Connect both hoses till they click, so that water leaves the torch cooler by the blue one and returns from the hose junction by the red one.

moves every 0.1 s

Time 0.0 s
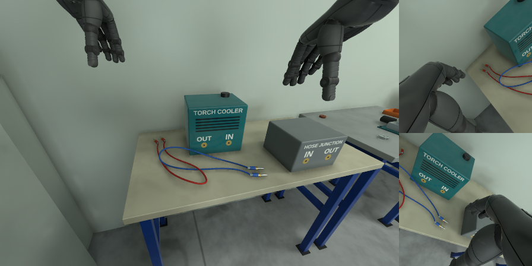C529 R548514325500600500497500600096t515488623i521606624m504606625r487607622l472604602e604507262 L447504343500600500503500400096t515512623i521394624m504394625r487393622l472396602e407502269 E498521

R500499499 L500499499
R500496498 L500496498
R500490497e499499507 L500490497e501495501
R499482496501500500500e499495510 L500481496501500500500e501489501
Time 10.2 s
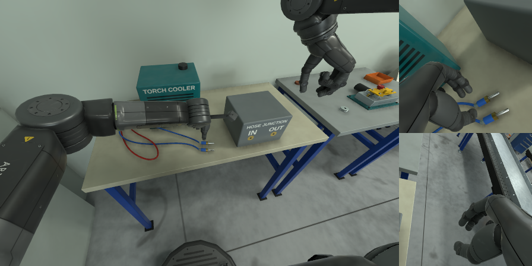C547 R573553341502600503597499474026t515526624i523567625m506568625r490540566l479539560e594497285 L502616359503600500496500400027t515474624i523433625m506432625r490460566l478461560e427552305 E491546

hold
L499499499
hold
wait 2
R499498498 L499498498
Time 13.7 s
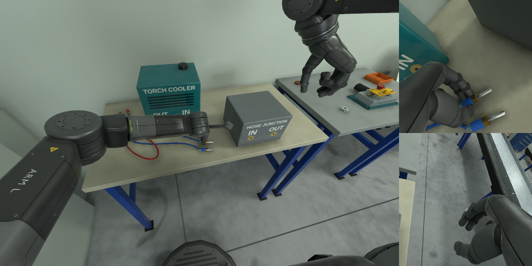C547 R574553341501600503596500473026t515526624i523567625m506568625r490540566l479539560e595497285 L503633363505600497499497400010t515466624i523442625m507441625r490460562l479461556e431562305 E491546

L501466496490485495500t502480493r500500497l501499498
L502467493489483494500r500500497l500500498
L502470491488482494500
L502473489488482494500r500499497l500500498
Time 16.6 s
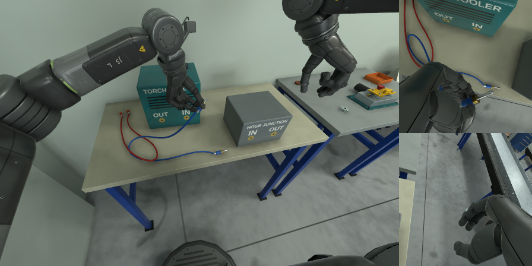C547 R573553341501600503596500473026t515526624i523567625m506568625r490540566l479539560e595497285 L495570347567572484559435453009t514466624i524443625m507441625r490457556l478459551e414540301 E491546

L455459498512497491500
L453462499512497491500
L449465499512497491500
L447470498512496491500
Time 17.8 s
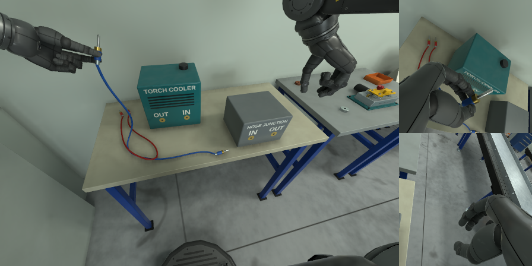C546 R574553341501600503596500473026t515526624i523567625m506568625r490540566l479539560e596497285 L433535350587540529548447429009t515466624i524442625m507441625r490457556l478459551e368548261 E491546

L447474505511493494500t505480493i497510496m498511494
L449472506511493494500
L451470506511492495500
L452469506511491495500
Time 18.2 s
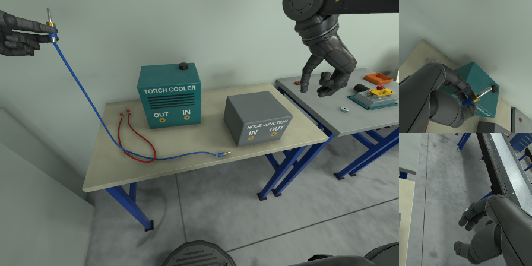C546 R574553341501600503596500473026t515526624i523567625m506568625r490540566l479539560e596497285 L410524354586526543550454427009t517466624i523442625m506442624r490457556l478459551e365549254 E491546

L452467506511491496500
L453466505511491497500t502480493m500509496
L454464505511490498500
L456463505511490498500
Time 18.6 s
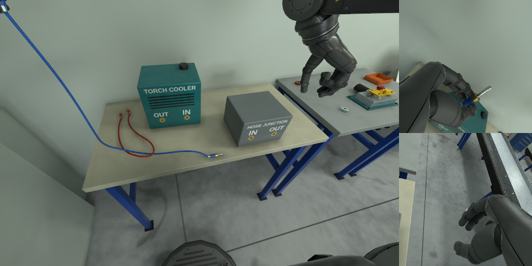C546 R574553341501600503596500473026t515526624i523567625m506568625r490540566l479539560e596497285 L387508357580513558559464427009t517466624i523441625m507442624r490457556l478459551e365548253 E491546

L458460505510489498500
L461457504510489498500t501480493
L467453503511490499500
L473449502511491499500
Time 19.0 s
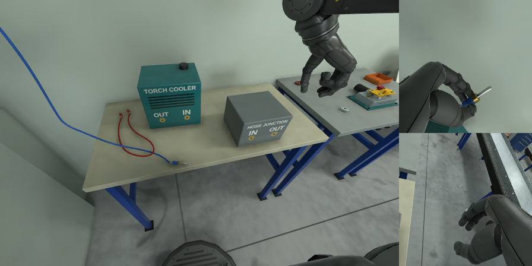C546 R574553341501600503596500473026t515526624i523567625m506568625r490540566l479539560e596497285 L371493360572503569567472431009t517466624i523442625m507442624r490457556l478459551e367542257 E491546

L483445500510491499500
L494442498509493499500
L507441497508495499500t500480493
L516441495507496499500
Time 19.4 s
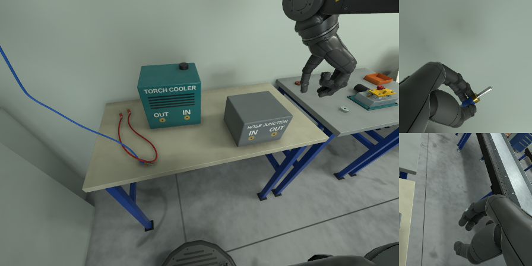C547 R574553341501600503596499473026t515526624i523567625m506568625r490540566l479539560e596497285 L365467360564491576574481435009t516466624i523442625m507442624r490457556l478459551e373530264 E491546

L524443494506497500500
L529445493506498499500
L533448492506499499500
L535451491506500499500
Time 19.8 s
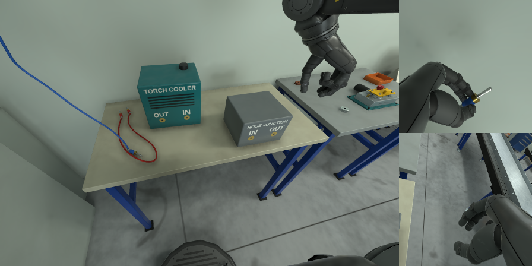C547 R574553341501600503596500473026t515526624i523567625m506568625r490540566l479539560e596497285 L376444358562484577575485436009t516467624i523442625m507442624r490457556l478459551e381517267 E491546

L538452490505500500500
L540454489505500500500
L542456488506499499500
L543458487506499499500
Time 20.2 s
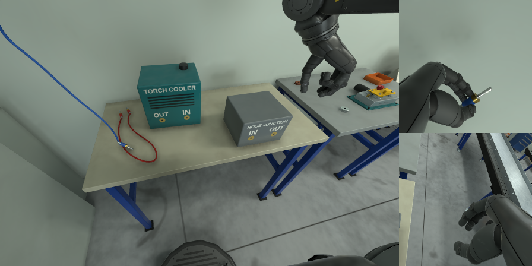C547 R574553341501600503596500473026t515526624i523567625m506568625r490540566l479539560e595497285 L391425354562478575575490435009t516467624i523442625m507442624r490457556l478459551e389506269 E491546

L545459486506500500500t499480493i499510496m499508496
L545462486506500500500
L541466487505499499500
L536471489505499499500
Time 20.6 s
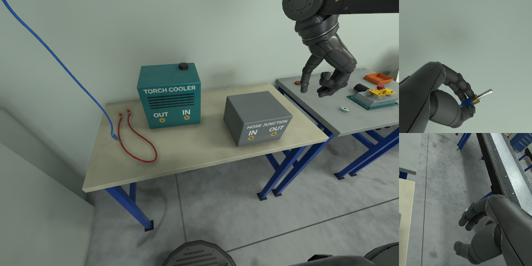C546 R574553341501600503596500473026t515526624i523567625m506568625r490540566l479539560e595497285 L409410349561471574576495435009t514467624i523442625m506442624r490457556l478459551e399496268 E491546

L527478491
L519485494503500500500
L509491496
hold
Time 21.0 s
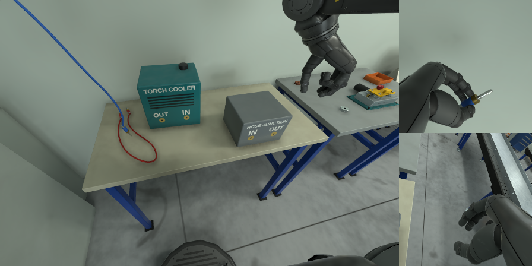C546 R574553341501600503596500473026t515526624i523567625m506568625r490540566l479539560e595497285 L418403347561468573576497435009t514467624i523443625m506442624r490457556l478459551e405492268 E491546

hold
hold
L500499498
hold
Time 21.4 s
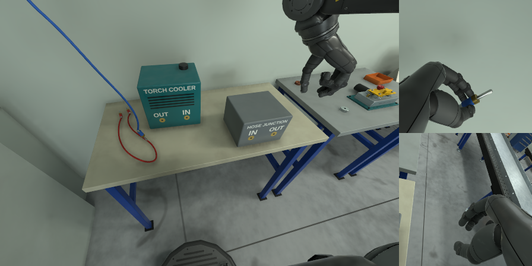C547 R574553341501600503596500473026t515526624i523567625m506568625r490540566l479539560e595497285 L418403347561468573576497435009t514467624i523443625m506442624r490457556l478459551e405492268 E491546

L501499498
L501499498
hold
hold
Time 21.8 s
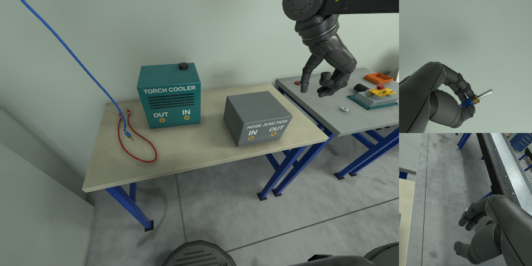C546 R574553341501600503596500473026t515526624i523567625m506568625r490540566l479539560e595497285 L419403346561468573576497435009t514467624i523443625m506442624r490457556l478459551e405492268 E491546

hold
hold
L500499498
Lt502480493m499509496
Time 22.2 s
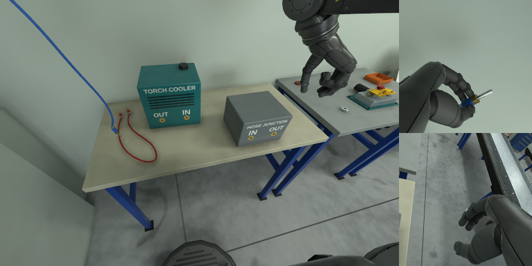C546 R574553341501600503596500473026t515526624i523567625m506568625r490540566l479539560e595497285 L418403346561468573576497435009t514467624i523443625m506442624r490457556l478459551e405492268 E491546

hold
hold
hold
hold
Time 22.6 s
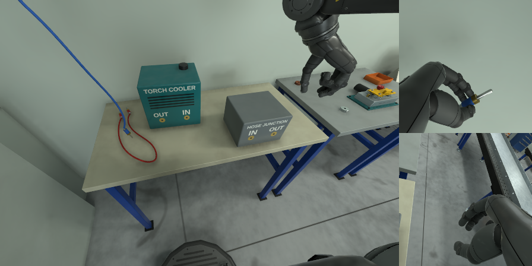C546 R574553341501600503596500473026t515526624i523567625m506568625r490540566l479539560e595497285 L419403346561468573576497435009t514467624i523442625m506442624r490457556l478459551e405492268 E491546

hold
hold
hold
hold
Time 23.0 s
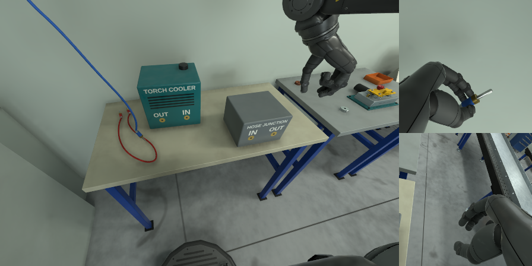C546 R574553341501600503596500473026t515526624i523567625m506568625r490540566l479539560e595497285 L419403346561468573576497435009t514467624i523442625m506442624r490457556l478459551e405492268 E491546

hold
hold
hold
hold
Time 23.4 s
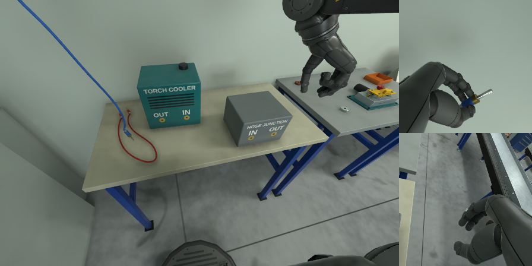C546 R574553341501600503596500473026t515526624i523567625m506568625r490540566l479539560e595497285 L419403346561468573576497435009t514467624i523442625m506442624r490457556l478459551e405492268 E491546

hold
hold
hold
hold
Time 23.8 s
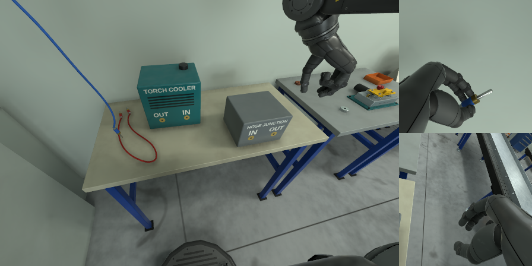C546 R574553341501600503596500473026t515526624i523567625m506568625r490540566l479539560e595497285 L419403346561468573576497435009t514467624i523442625m506442624r490457556l478459551e405492268 E491546

hold
hold
hold
hold
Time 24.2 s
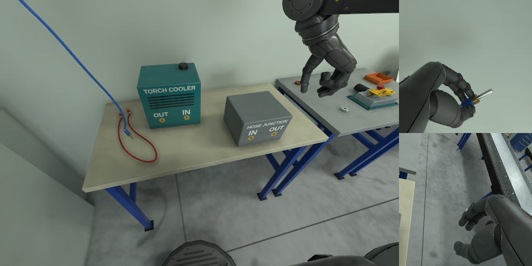C546 R574553341501600503596500473026t515526624i523567625m506568625r490540566l479539560e595497285 L419403346561468573576497435009t514467624i523442625m506442624r490457556l478459551e405492268 E491546

hold
hold
hold
hold
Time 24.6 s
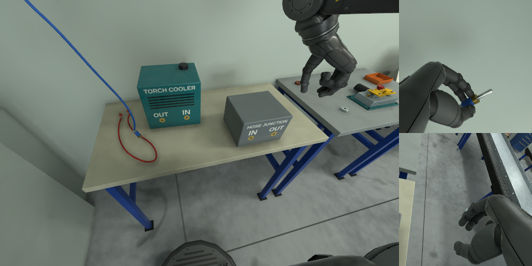C546 R574553341501600503596500473026t515526624i523567625m506568625r490540566l479539560e595497285 L419403346561468573576497435009t514467624i523442625m506442624r490457556l478459551e405492268 E491546

hold
hold
hold
hold
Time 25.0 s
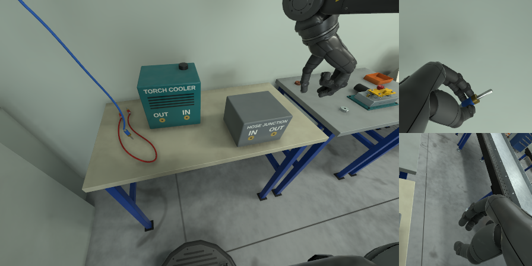C546 R574553341501600503596500473026t515526624i523567625m506568625r490540566l479539560e595497285 L419403346561468573576497435009t514467624i523442625m506442624r490457556l478458551e405492268 E491546

hold
hold
B502498502
B510491512
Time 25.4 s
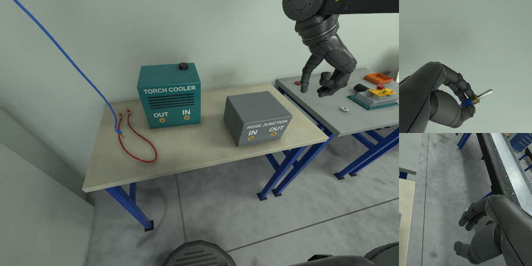C546 R574553341501600503596500473026t515526624i523567625m506568625r490540566l479539560e596497285 L418403346561468573576497435009t514467624i523442625m506442624r490457556l478459551e405492268 E491546

B522480527
B532472540
R505504508 B538468545
B537468544
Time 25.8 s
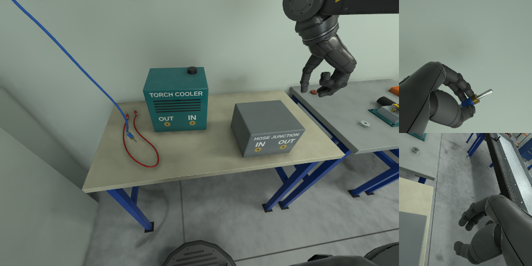C546 R574553342501600503596500473026t515526624i523567625m506568625r490540566l479539560e596498287 L419403347561468573576497435009t514467624i523442625m506442624r490457556l478459551e406492270 E491546

B530473536
R496496495501500500500 B519483524
R494494491
hold
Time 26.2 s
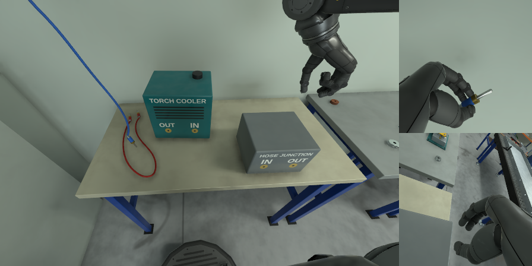C547 R573554340501600503596500473026t515526624i523567625m506568625r490540566l479539560e593497281 L418403346561469573576497435009t514467624i523442625m506442624r490457556l478459551e402492264 E491546

hold
hold
hold
hold
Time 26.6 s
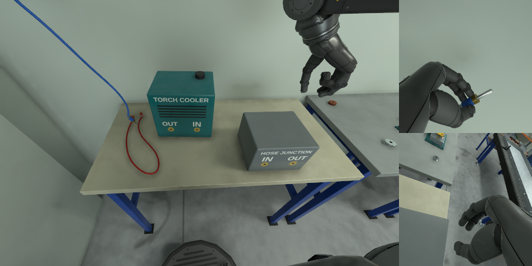C546 R574553341501600504596500473026t515526624i523567625m506568625r490540566l479539560e596497286 L418403346561468573576497435009t514467624i523442625m506442624r490457556l478459551e405492269 E491546

hold
hold
hold
hold
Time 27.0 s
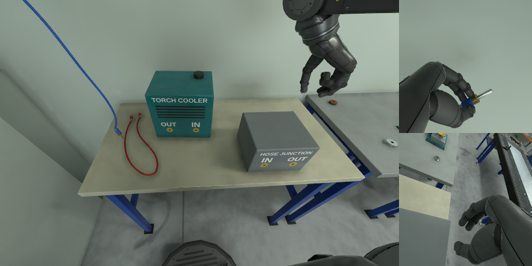C547 R574553341501600503596500473026t515526624i523567625m506568625r490540566l479539560e595497285 L419403346561468573576497435009t514467624i523442625m506442624r490457556l478459551e405492268 E491546

L499499498
hold
hold
L501499500
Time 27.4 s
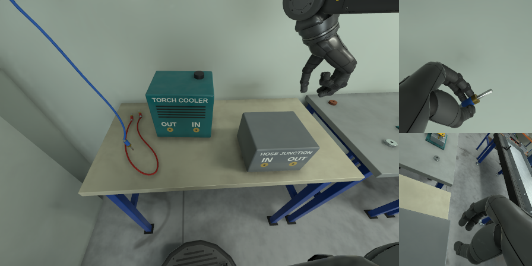C547 R574553341501600503596500473026t515526624i523567625m506568625r490540566l479539560e595497285 L419403346561468573576497435009t514467624i523442625m506442624r490457556l478459551e405492268 E491546

hold
hold
hold
hold
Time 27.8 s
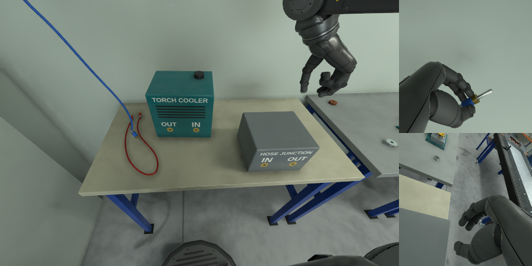C546 R574553341501600503596500473026t515526624i523567625m506568625r490540566l479539560e595497285 L419403346561468573576497435009t514467624i523442625m506442624r490457556l478459551e405492268 E491546

hold
hold
hold
hold
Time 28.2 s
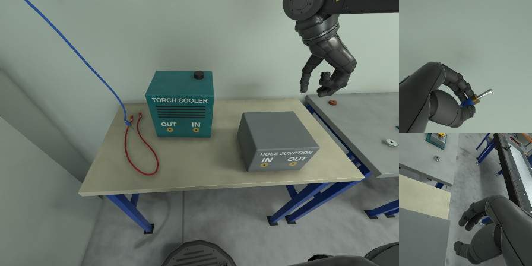C547 R574553341501600503596500473026t515526624i523567625m506568625r490540566l479539560e595497285 L419403346561468573576497435009t514467624i523442625m506442624r490457556l478459551e405492268 E491546

hold
hold
hold
hold
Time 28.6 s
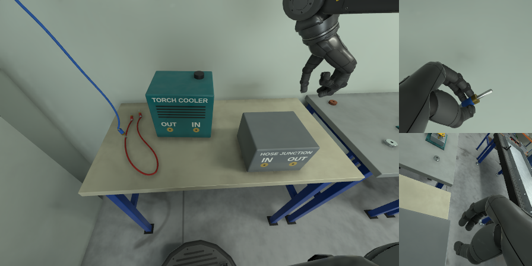C546 R574553341501600503596500473026t515526624i523567625m506568625r490540566l479539560e595497285 L419403346561468573576497435009t514467624i523442625m506442624r490457556l478459551e405492268 E491546

hold
hold
hold
hold
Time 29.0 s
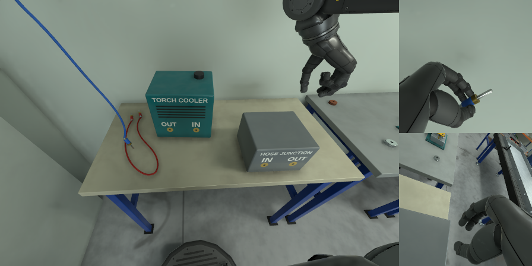C546 R574553341501600503596500473026t515526624i523567625m506568625r490540566l479539560e595497285 L419403346561468573576497435009t514467624i523442625m506442624r490457556l478459551e405492268 E491546

hold
hold
hold
hold
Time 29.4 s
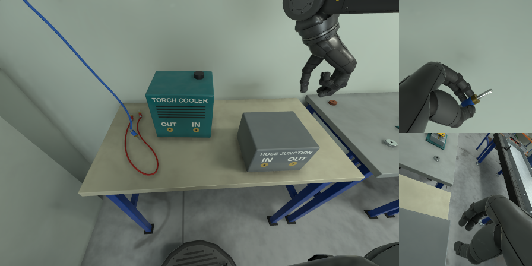C546 R574553341501600503596500473026t515526624i523567625m506568625r490540566l479539560e595497285 L419403346561468573576497435009t514467624i523442625m506442624r490457556l478459551e405492268 E491546

hold
hold
L512499497500501501500
L525500496499502501500
